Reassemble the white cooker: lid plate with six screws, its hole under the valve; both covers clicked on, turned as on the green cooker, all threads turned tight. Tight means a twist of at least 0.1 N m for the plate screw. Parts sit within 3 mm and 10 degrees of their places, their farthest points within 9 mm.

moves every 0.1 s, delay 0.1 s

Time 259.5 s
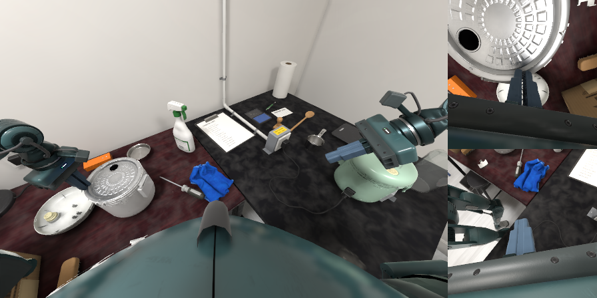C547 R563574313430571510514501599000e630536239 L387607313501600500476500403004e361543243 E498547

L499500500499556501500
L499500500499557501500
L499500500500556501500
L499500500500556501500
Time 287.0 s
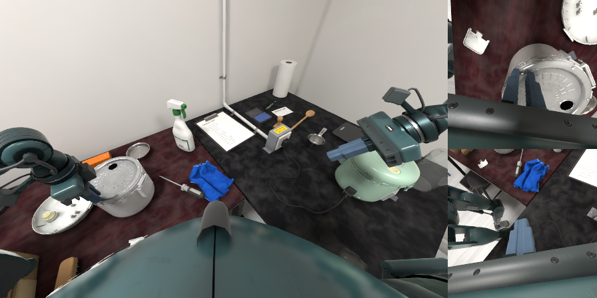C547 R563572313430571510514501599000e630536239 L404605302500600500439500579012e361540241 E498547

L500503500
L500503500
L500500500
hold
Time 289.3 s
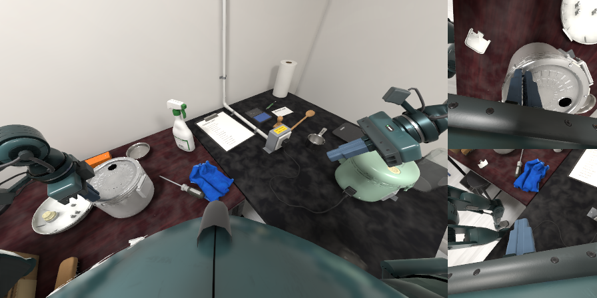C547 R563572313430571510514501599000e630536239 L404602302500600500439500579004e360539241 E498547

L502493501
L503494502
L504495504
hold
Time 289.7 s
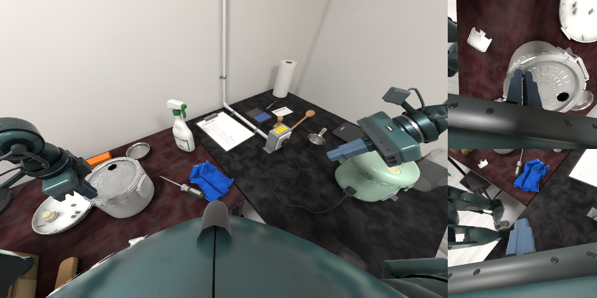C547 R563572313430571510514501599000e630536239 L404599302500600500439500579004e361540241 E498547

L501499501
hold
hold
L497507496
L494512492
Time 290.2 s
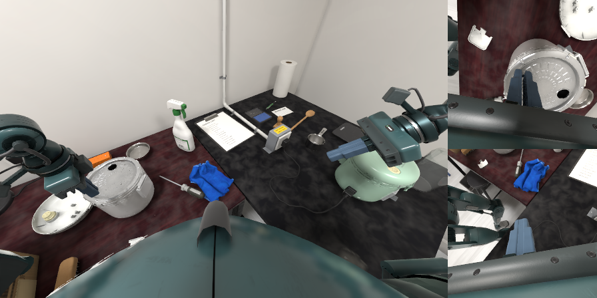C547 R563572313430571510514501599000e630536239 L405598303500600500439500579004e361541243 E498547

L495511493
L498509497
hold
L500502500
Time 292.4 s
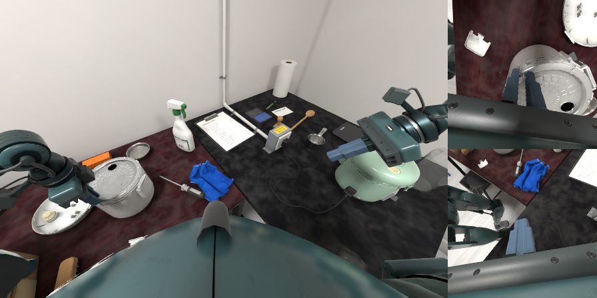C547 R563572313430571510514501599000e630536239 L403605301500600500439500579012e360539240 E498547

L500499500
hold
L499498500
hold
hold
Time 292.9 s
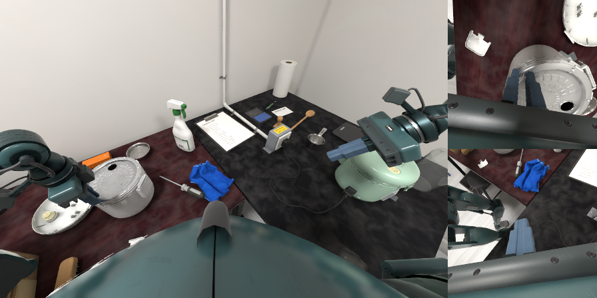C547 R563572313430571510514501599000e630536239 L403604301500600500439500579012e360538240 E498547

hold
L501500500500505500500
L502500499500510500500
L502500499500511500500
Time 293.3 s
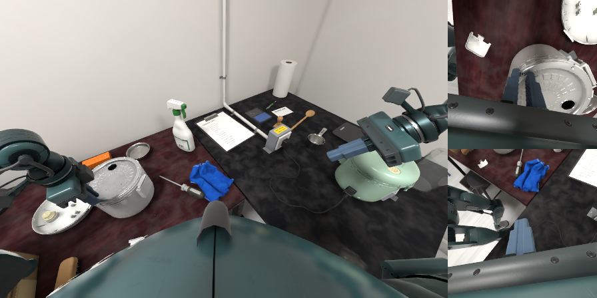C547 R563572313430571510514501599000e630536239 L403604301500600500443500582012e360538240 E498547

L501500499500510500500
L500500499500506500500
L500500500
hold
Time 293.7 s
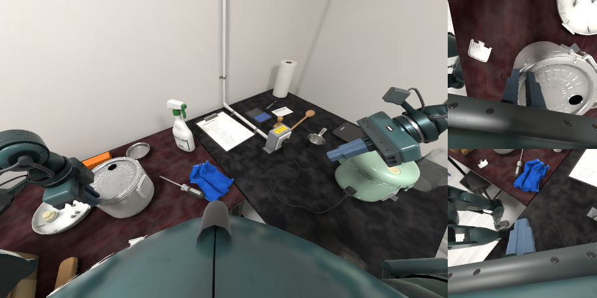C547 R563572313430571510514501599000e630536239 L404604300500600500453500588012e360538240 E498547

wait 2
L500501500
L500502500
L500503500
L500503500
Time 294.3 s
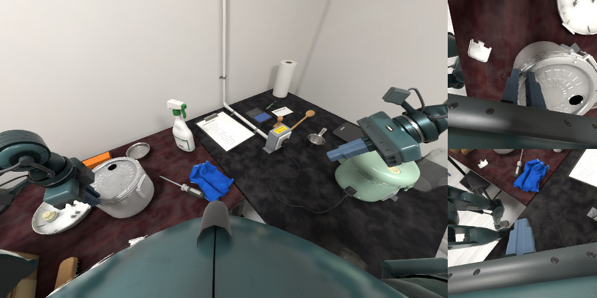C547 R563572313430571510514501599000e630536239 L404605300500600500453500588012e360539240 E498547

L500503500
L500502500
L500500500
hold
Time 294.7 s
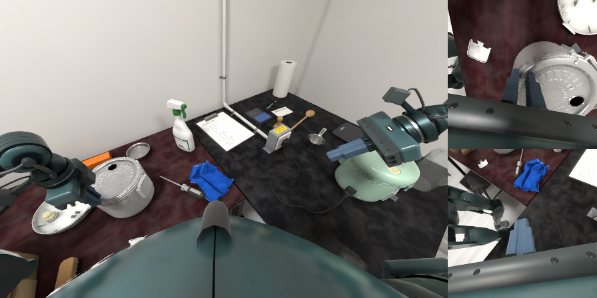C547 R563572313430571510514501599000e630536239 L404605300500600500453500588012e360539240 E498547

hold
hold
hold
hold
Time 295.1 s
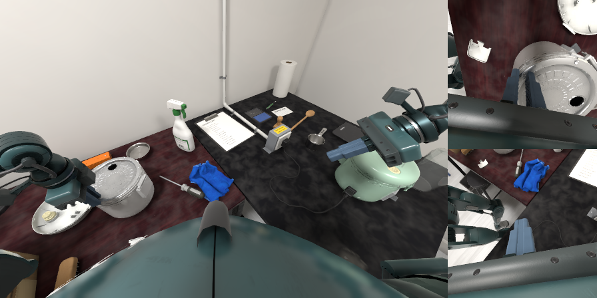C547 R563572313430571510514501599000e630536239 L404605300500600500453500588012e360539240 E498547

hold
hold
hold
hold
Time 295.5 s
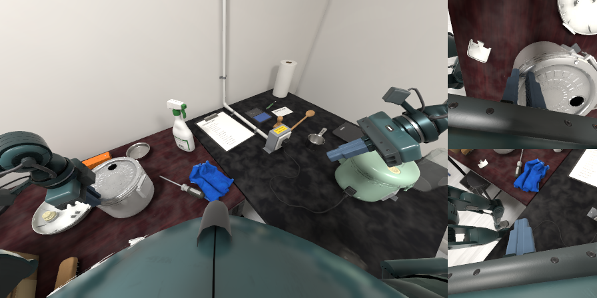C547 R563572313430571510514501599000e630536239 L404605300500600500453500588012e360539240 E498547

L500499500
hold
L498499500
hold
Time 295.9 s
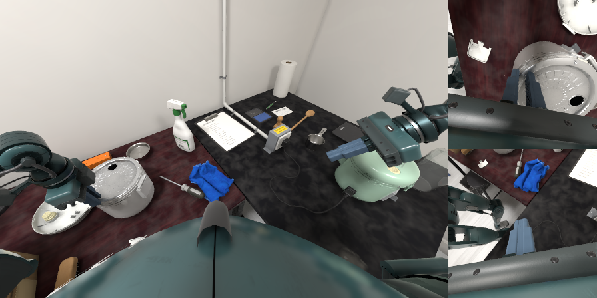C547 R563572313430571510514501599000e630536239 L404605300500600500453500588012e360539240 E498547

L498500500
hold
hold
hold
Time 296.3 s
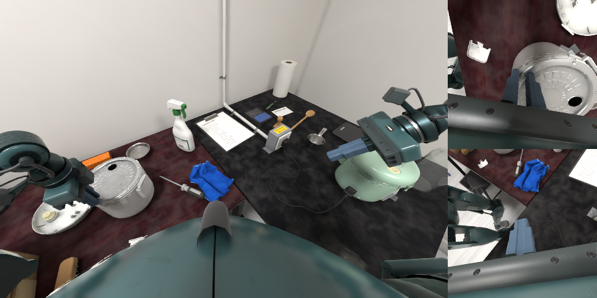C547 R563572313430571510514501599000e630536239 L403605300500600500453500588012e360538240 E498547

hold
L500501500
L500502500
L500502500
L500500500
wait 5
L500500500500500500497
hold
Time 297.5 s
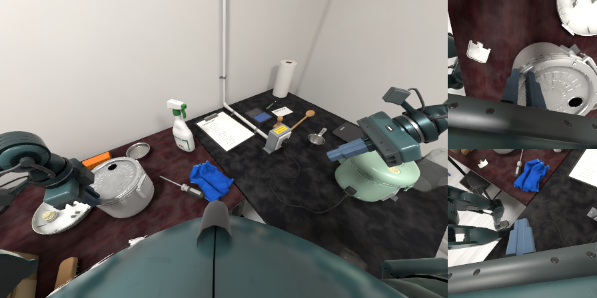C547 R563572313430571510514501599000e630536239 L403605300500600500453500588012e360538240 E498547

hold
L500500500500500500497
hold
hold
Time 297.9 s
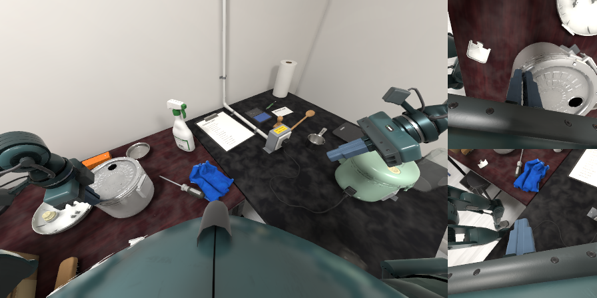C547 R563572313430571510514501599000e630536239 L403605300500600500453500588004e360538240 E498547

hold
hold
L500498500
L500496500
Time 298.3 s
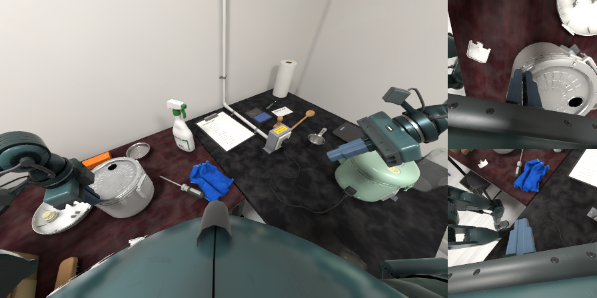C547 R563572313430571510514501599000e630536239 L403605300500600500453500588004e360538240 E498547

L500494500
L500493500
L500489500
L501488499
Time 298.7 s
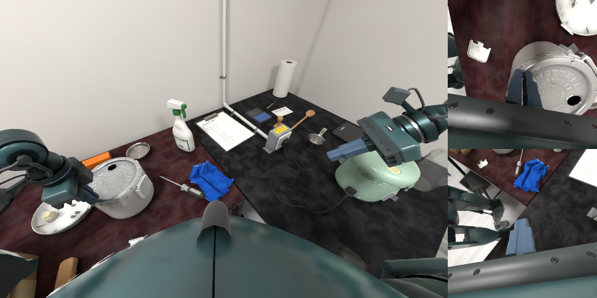C547 R563572313430571510514501599000e630536238 L403604300500600500453500588004e361538239 E498547

L502490500
L502493501
L504494502
L505495503
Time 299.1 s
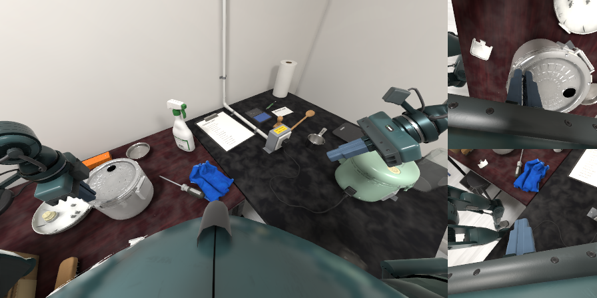C547 R563572313430571510514501599000e630536239 L404599301500600500453500588004e360537239 E498547

hold
hold
hold
L496506496
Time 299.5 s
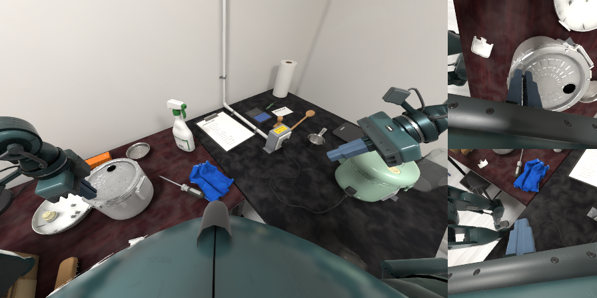C547 R563572313430571510514501599000e630536239 L405598301500600500453500588004e360539241 E498547

L493511492
L494510493
L498508497
hold
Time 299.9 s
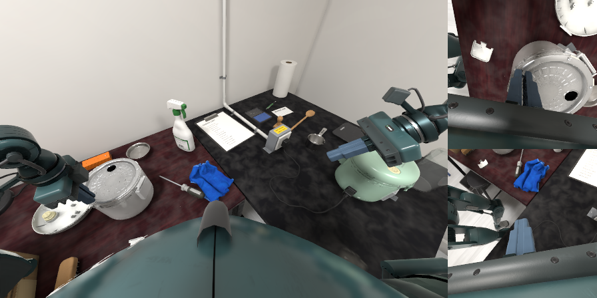C547 R563572313430571510514501599000e630536239 L403601299500600500453500588004e360536238 E498547

hold
hold
L499501501
L499502501
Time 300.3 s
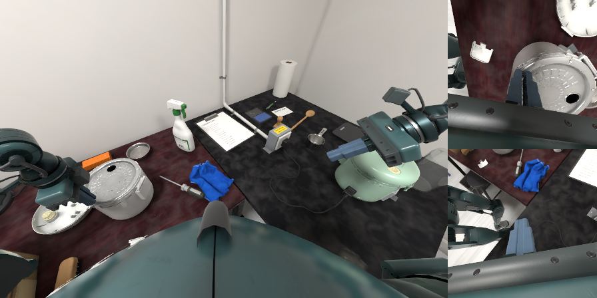C547 R563572313430571510514501599000e630536239 L403602299500600500453500588004e360536238 E498547

hold
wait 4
L500501499
hold
L500500500
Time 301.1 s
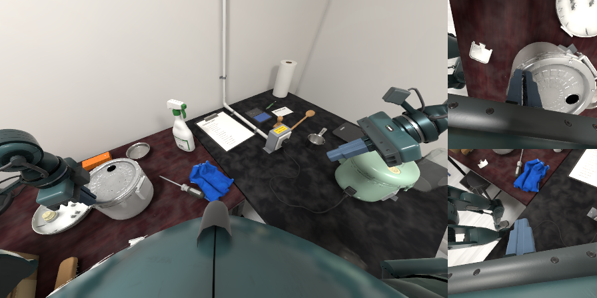C547 R563572313430571510514501599000e630536239 L402603299500600500453500588004e360536238 E498547

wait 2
L500501500
L500503500
L500504500
L500503500500501500500
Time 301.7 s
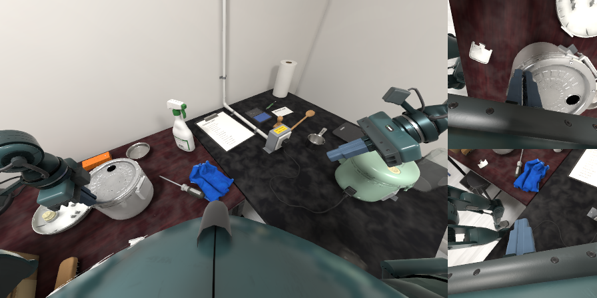C547 R563572313430571510514501599000e630536239 L402604299500600500453500588004e360536238 E498547

hold
L500500500500500500500
hold
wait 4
L500500500500522500500
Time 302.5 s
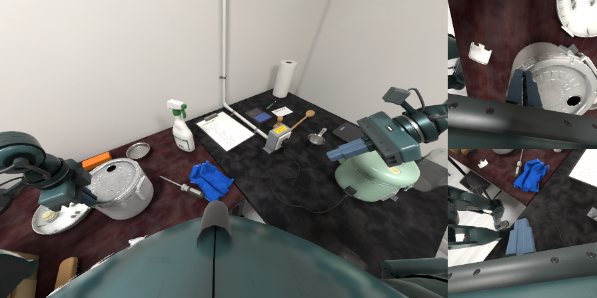C547 R563572313430571510514501599000e630536239 L402604299500600500453500588004e360536238 E498547

L500500501500545500500
L500500501499554501500
L500500501499554501500
L500500500500554500500
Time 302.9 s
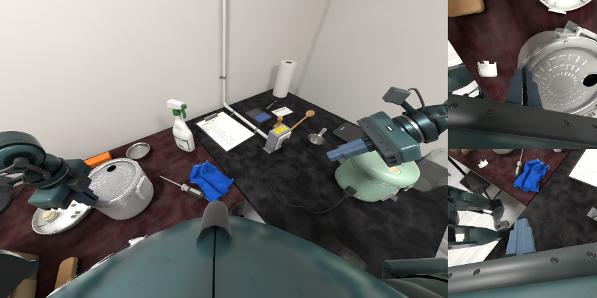C547 R563572313430571510514501599000e630536239 L402604299500600500504500600004e360537239 E498547

L500500500500554500500
L500501500499554500500
L501501501499553500500
L501501500500553500500
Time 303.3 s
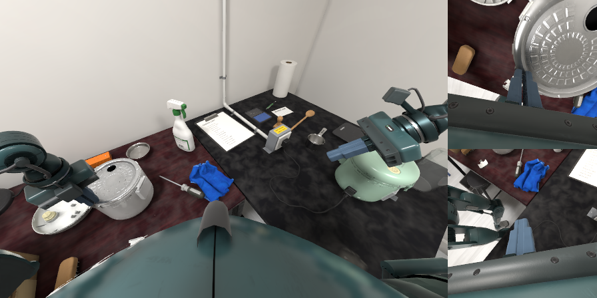C547 R563572313430571510514501599000e630536239 L403604300500600500575500566004e360537239 E498547

L500501500500554500500
L500501500500554501500
L500501500500553501500
L501501500499554500500
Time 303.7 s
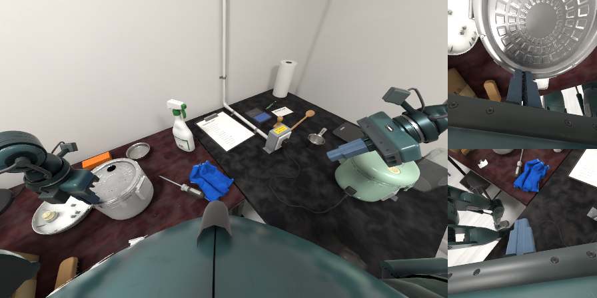C547 R563572313430571510514501599000e630536239 L403604300500600500600500491004e360537239 E498547

L500501500499554500500
L500501500499554500500
L500500500500553500500
L500500500500554500490
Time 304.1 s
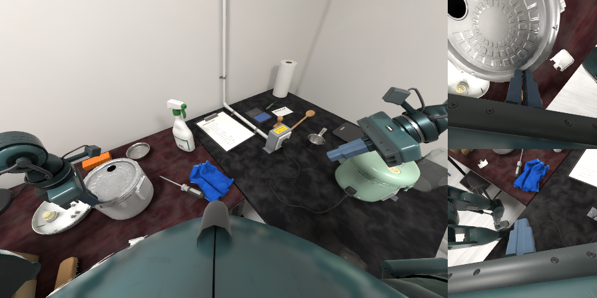C547 R563572313430571510514501599000e630536239 L403605299500600500562500422005e360537239 E498547

L500500499500554501500
L500500499499553501500
L500500499499554500500
L500500499499555500500
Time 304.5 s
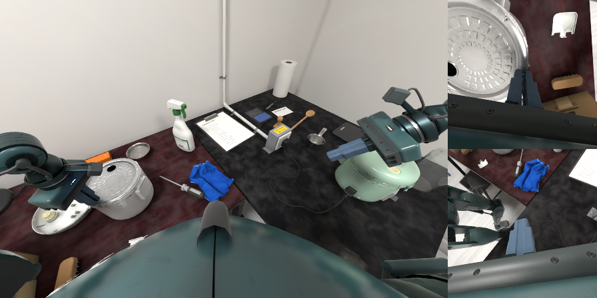C547 R563572313430571510514501599000e630536239 L403605299499600501487500401004e360537239 E498547

L500500499499554500500
L500500499499554500500
L500500499499554501500
L499500499499555501500
